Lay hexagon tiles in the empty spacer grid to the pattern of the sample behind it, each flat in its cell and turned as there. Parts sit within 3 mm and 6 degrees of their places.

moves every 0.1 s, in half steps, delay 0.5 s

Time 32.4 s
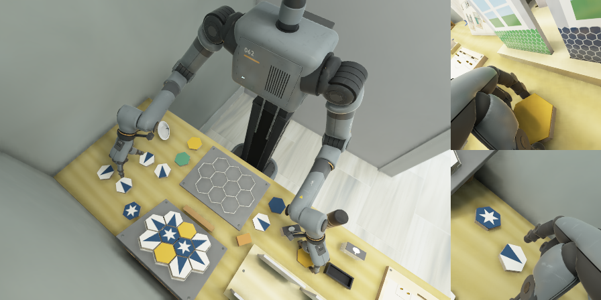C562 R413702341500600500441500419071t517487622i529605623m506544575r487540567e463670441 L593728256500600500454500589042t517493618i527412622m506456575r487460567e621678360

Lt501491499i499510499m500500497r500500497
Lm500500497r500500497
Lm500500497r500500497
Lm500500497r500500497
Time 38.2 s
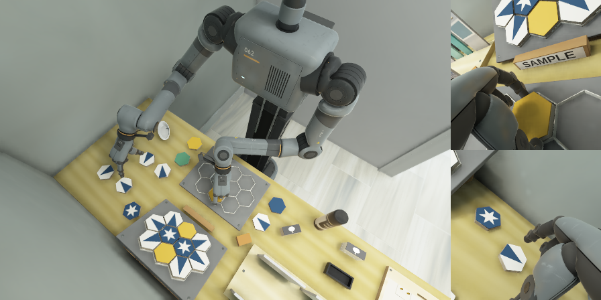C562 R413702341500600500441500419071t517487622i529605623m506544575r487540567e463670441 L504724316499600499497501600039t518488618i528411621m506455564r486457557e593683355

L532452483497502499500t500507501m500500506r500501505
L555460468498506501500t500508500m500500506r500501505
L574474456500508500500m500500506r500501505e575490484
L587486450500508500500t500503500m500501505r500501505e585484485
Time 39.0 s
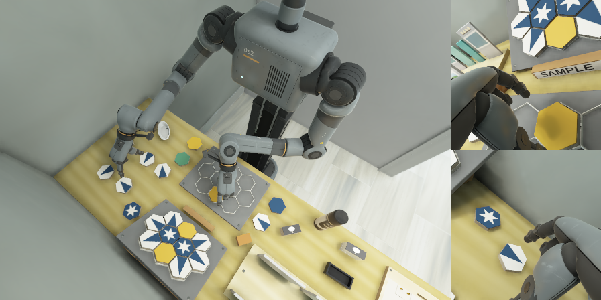C562 R413703341500600500441500419071t517487622i529605623m506544575r487540567e463670441 L511713312499600495499505600050t517497624i528406625m506455569r487458561e599682354

L582508451500508500500e578458503
L574518456500506500500e564460505
L561526466499506498500
L535532480
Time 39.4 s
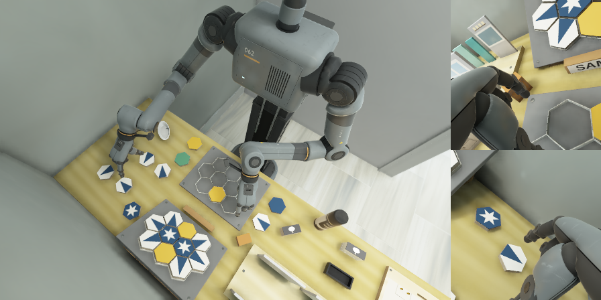C562 R413702341500600500441500419071t517487622i529605623m506544575r487540567e463670441 L529711301499600495505505600052t517500623i528406625m506456574r487459566e618678352

L515532493
L502520499
hold
hold
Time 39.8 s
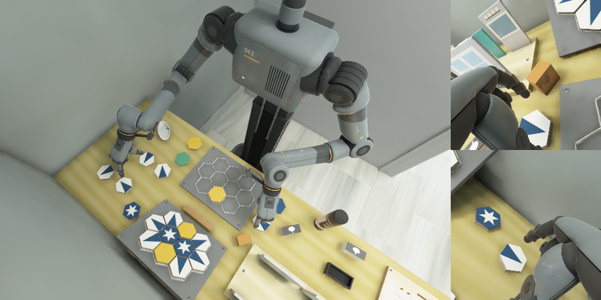C562 R413702341500600500441500419071t517487622i529605623m506544575r487540567e463670441 L547713291498600496511505599053t517501623i528406625m506457574r487459566e635670352

hold
L500512496
L497524492
L499532494
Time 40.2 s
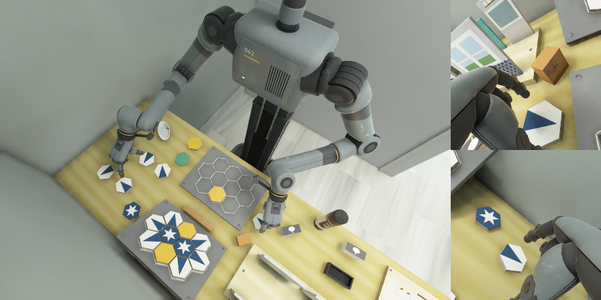C562 R413702341500600500441500419071t517487622i529605623m506544575r487540567e463670441 L552719288499600495513505599053t517501623i528406625m506457574r487459566e638667354

L498530497
L500524500
L500516500
hold
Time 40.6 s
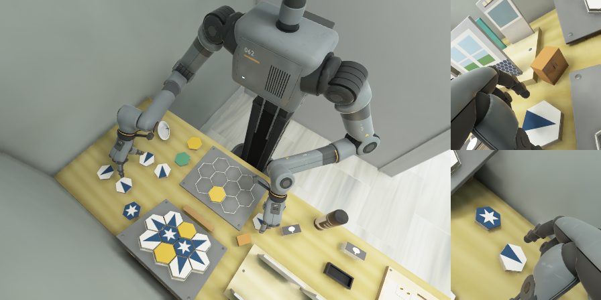C562 R413702341500600500441500419071t517487622i529605623m506544575r487540567e463670441 L552720288499600495513505599053t517501623i528406625m506457574r487459566e638668354

L500502500
hold
hold
Lt500495498i499506497
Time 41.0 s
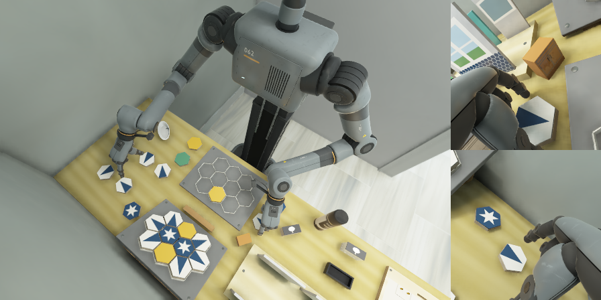C562 R413702341500600500441500419071t517487622i529605623m506544575r487540567e463670441 L551726287499600495513505599053t517501623i528406625m506457574r487459566e636669354

Lt500494496
L500504500t500493495i499507494
Lt500494493i500505493
Lt500495493i500505493
L500498500t500496500i500501502
Lt500496503i499505503m500500499r500500499
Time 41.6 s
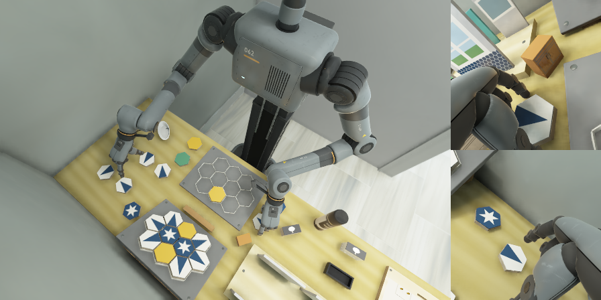C562 R413702341500600500441500419071t517487622i529605623m506544575r487540567e463670441 L551727287499600495513505599052t517501623i528408624m506457574r487459566e636669354

Lt501493504i499509503m500500497r500500497
Lt501492502i499511500
L500500500t501491499i499510498m500500497r500500497
Lt501490499m500500497r500500497
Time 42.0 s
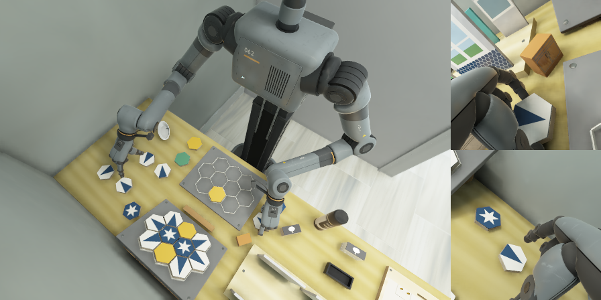C562 R413702341500600500441500419071t517487622i529605623m506544575r487540567e463670441 L551728287499600495513505599041t517493616i527414617m506457574r487459566e636669354

Lm500500497
Li499509499m500500497r500500497
hold
Lt501493498m500500497r500500497
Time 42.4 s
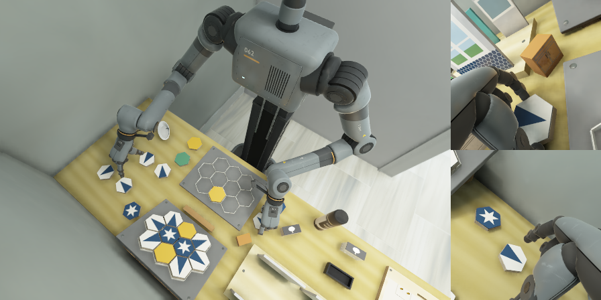C562 R413702341500600500441500419071t517487622i529605623m506544575r487540567e463670441 L551728287499600495513505599040t516493619i527415620m506456572r487459564e636669354

hold
hold
L500484500t501493499m500499498r500499498
L499470503500504500500e514488492
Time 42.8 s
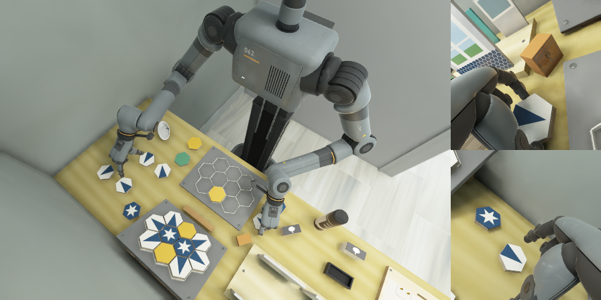C562 R413702341500600500441500419071t517487622i529605623m506544575r487540567e463670441 L551728287499600495513505599039t516491619i527414619m506456569r487459561e636669354

L497464514500518500500
L493464526500532500500m500499499r500498499
L489472535501546502500
L486482542501554502500
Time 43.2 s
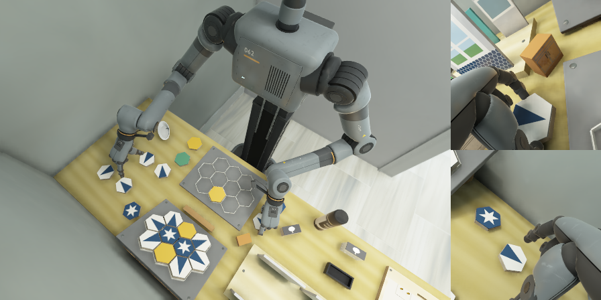C562 R413702341500600500441500419071t517487622i529605623m506544575r487540567e463670441 L551728287499600495513505599039t516491618i527414619m506456566r487459558e636669354

L484488543500558500500
L484492543500560500500e536442459
L484494543501562502500e530436450
L484496543501562502500e520438445
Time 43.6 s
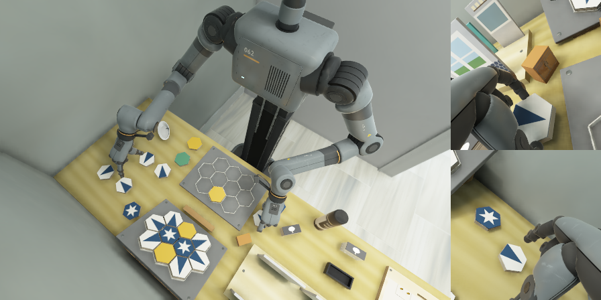C562 R413702341500600500441500419071t517487622i529605623m506544575r487540567e463670441 L550721290498600495525505597040t516491618i527414619m506455564r487458556e640665352

L485496545501560502500e511438441
L483496544501560502500
L483498544501560502500
L483498544501560502500
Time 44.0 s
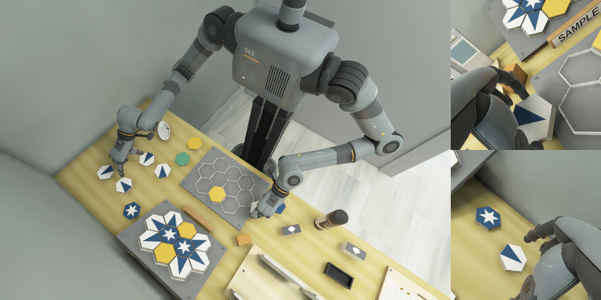C562 R413702341500600500441500419071t517487622i529605623m506544575r487540567e463670441 L547718299497600496562505578040t516491618i527414619m506455564r486457556e649654346

L484498543503560501500
L484500543502560499500
L485500540500560500500
L485500540501558502500
